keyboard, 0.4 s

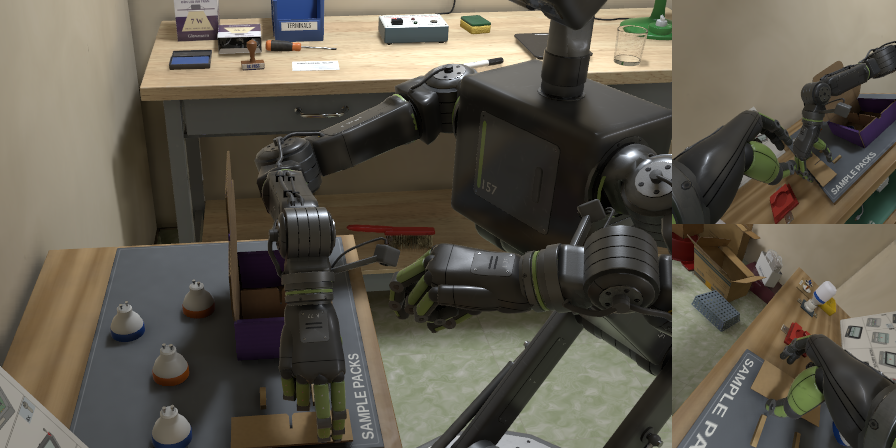R -12 701 754, 0 100 -1, 11 -1 -99, 66, tips 15 6 124, 24 87 125, 7 87 125, -10 40 66, -22 39 60. L 95 519 709, -43 86 28, 85 49 -18, 22, tips 15 -28 125, 24 -66 126, 6 -66 125, -10 -40 66, -22 -39 59. Base. Camera 754, 0 50 87, 100 0 0

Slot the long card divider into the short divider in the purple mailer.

R> d1
